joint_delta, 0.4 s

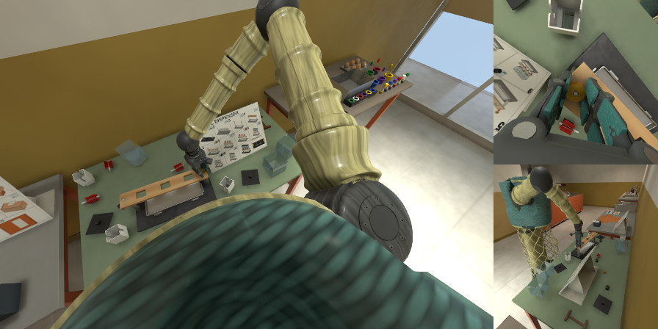R joints 110 26 39 118 -93 -45 68, 593 -92 911, 0 -1 -100, -30 95 -1, 25. Torso joints 802. Base. Head -34 57. Camera 108 -39 1636, 45 -31 -84, -56 -83 0

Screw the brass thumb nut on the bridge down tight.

R501500500500501500547494 E500500
